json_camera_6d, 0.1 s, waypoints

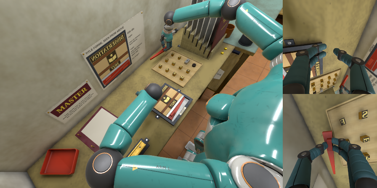R 173 -342 961, 4 39 92, 56 76 -35, 7, tips 0 -12 145, 12 11 146, -12 12 147. L 10 37 736, -16 19 97, -74 -67 1, 17, tips 0 18 145, 12 -16 147, -12 -17 147. Base. Camera 740, -8 -52 -85
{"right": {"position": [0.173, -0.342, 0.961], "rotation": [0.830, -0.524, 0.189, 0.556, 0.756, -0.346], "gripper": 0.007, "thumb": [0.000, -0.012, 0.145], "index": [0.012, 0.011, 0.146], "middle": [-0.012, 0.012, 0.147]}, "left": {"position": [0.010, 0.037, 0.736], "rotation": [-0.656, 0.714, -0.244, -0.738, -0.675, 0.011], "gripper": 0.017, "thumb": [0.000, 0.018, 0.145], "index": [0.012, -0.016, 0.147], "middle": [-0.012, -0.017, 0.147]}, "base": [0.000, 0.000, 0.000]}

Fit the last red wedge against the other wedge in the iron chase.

{"right": {"position": [0.180, -0.327, 0.946], "rotation": [0.825, -0.520, 0.220, 0.564, 0.764, -0.313], "gripper": 0.000, "thumb": [0.000, 0.019, 0.125], "index": [0.012, -0.013, 0.134], "middle": [-0.012, -0.013, 0.134]}, "left": {"position": [0.010, 0.037, 0.735], "rotation": [-0.656, 0.714, -0.244, -0.738, -0.675, 0.011], "gripper": 0.017, "thumb": [0.000, 0.018, 0.146], "index": [0.012, -0.016, 0.146], "middle": [-0.012, -0.017, 0.147]}, "base": [0.000, 0.000, 0.000]}
